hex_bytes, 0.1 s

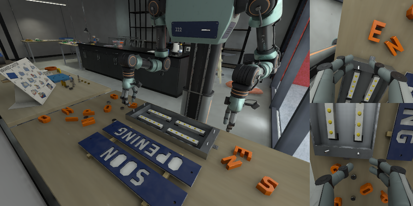R -134 373 723, 0 100 0, -49 -1 -87, 36, tips 0 -27 145, 12 26 146, -12 26 147. L 342 374 513, 0 100 0, -40 0 -92, 36, tips 0 27 145, 12 -26 147, -12 -26 147. Base. Camera 479, 1 46 89, 100 -3 0

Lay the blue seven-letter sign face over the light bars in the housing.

800800800800800800B6E800800800800800800800800800800800800800800800B6E800800800800800800800800800800800800
